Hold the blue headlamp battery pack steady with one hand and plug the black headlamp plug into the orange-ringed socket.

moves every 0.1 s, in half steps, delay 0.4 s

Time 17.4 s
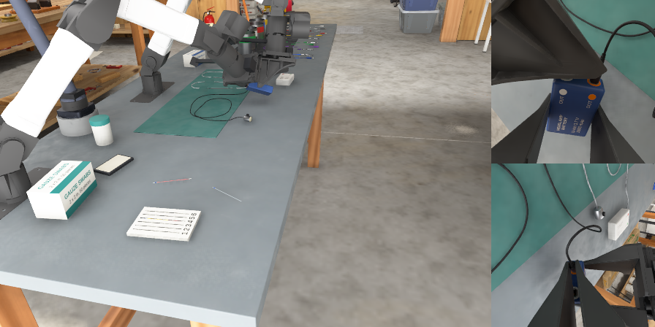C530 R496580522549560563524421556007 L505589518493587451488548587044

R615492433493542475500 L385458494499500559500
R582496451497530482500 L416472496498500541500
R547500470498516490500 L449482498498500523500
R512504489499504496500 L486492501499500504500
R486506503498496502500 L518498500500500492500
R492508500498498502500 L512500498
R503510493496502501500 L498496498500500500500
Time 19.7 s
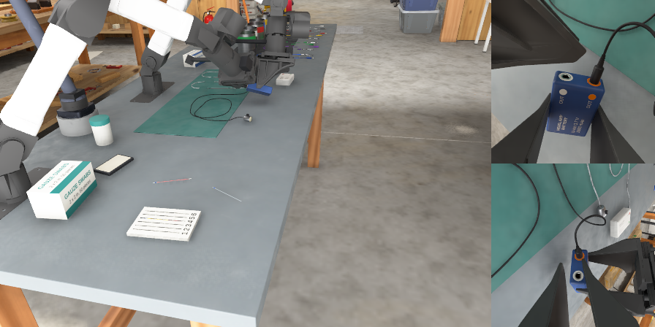C530 R492577519547560565524421556020 L506590518494589454502546589044

R483462477 L514498499514570467500
R483464477 L512498500514570467500
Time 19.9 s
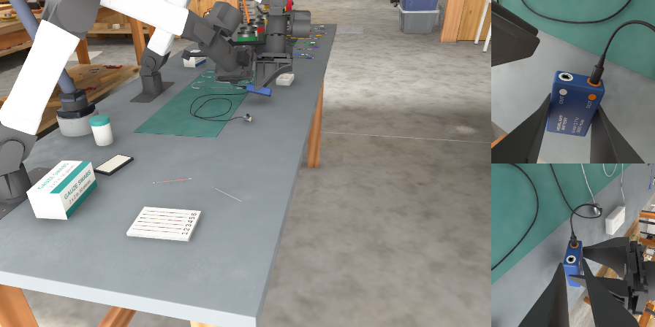C530 R490573516547560565524420556020 L506591519495591459526541588044

R482464479 L512498500516572468500
R484466483 L512496498517570470500
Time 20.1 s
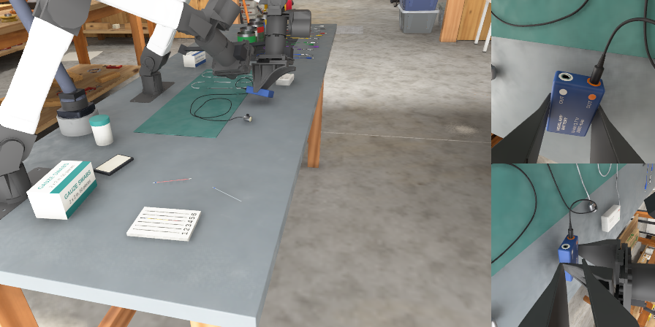C530 R489569514547560565524420556020 L507592519497594465551532580044

R487472484 L512496498515568473500
R491480487 L510502498514560477500
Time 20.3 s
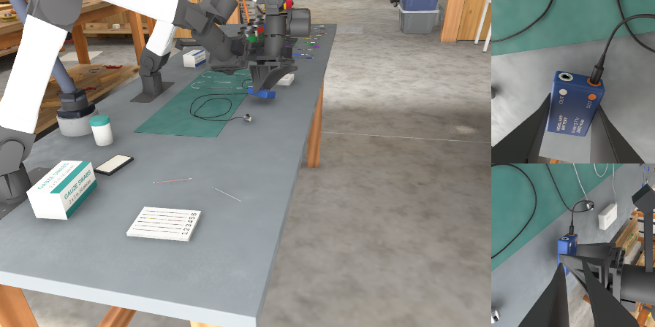C530 R487566512547560565524421556020 L509592519499595470571522567044

R494488491 L508508498511548482500
R495494495 L506516497508530488500
